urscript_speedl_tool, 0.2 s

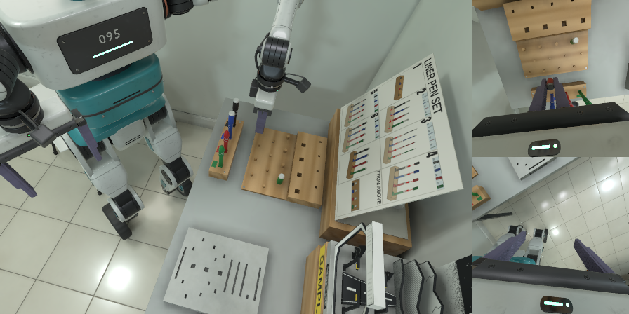R -318 555 319, 0 100 0, -75 0 -66, 128. L 123 678 570, 1 100 0, -24 0 -97, 18. Base. Camera 817, 6 83 56, 100 -7 0

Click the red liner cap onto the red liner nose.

speedl(in_tool([0.000, 0.000, 0.000, 0.00, 0.00, 0.00]), a=5) # right
rq_move(0) # right
speedl(in_tool([-0.155, 0.129, -0.099, 0.00, 0.00, 0.00]), a=5) # left
rq_move(255) # left
set_base([0.000, 0.000, 0.00])
